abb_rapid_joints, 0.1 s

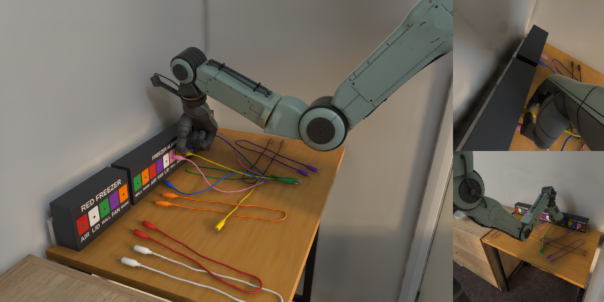R joints -4 31 82 -16 -109 95, 687 16 44, 11 38 -92, -5 -92 -39, 0, tips 22 43 128, 25 66 131, 8 54 76, -13 51 68. Torso joints 620. Camera 131 798 494, 44 -80 -41, -88 -48 0
MoveAbsJ [-4.4,30.8,81.7,-15.7,-109.4,94.6], vmax, fine, tool0;
g_MoveTo 0.0;
Set_thumb [22.3,43.2,128.3];
Set_index [24.8,65.9,131.2];
Set_middle [8.3,53.8,76.1];
Set_ring [-13.3,51.3,67.6];
Set_torso [620.4];

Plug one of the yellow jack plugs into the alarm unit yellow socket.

MoveAbsJ [-4.4,32.1,79.3,-15.6,-108.4,94.9], vmax, fine, tool0;
g_MoveTo 0.2;
Set_thumb [26.3,67.0,113.3];
Set_index [29.9,43.0,114.2];
Set_middle [8.2,54.0,75.7];
Set_ring [-13.3,51.3,67.3];
